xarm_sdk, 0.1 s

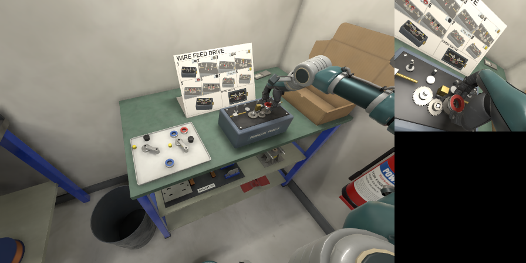R 535 -508 1007, -1 0 -100, 98 -17 -1, 30, tips 15 22 125, 24 67 126, 7 67 125, -10 43 56, -22 42 51. Camera 127 -35 1442, 63 -24 -74, -36 -93 0
arm.set_servo_cartesian([535.3, -508.3, 1007.0, -179.4, 0.0, 80.0])
arm.set_gripper_position(264)
arm.move_thumb(15.0, 22.3, 124.6)
arm.move_index(23.7, 67.1, 126.0)
arm.move_middle(6.6, 67.1, 125.2)
arm.move_ring(-10.0, 42.8, 55.8)
arm.move_little(-21.7, 41.6, 51.0)

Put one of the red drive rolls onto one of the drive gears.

arm.set_servo_cartesian([535.5, -509.3, 1005.1, -179.4, 0.0, 80.0])
arm.set_gripper_position(127)
arm.move_thumb(16.1, 37.4, 121.4)
arm.move_index(22.2, 57.8, 123.8)
arm.move_middle(6.4, 60.1, 122.2)
arm.move_ring(-10.1, 43.0, 55.6)
arm.move_little(-21.3, 41.5, 51.5)
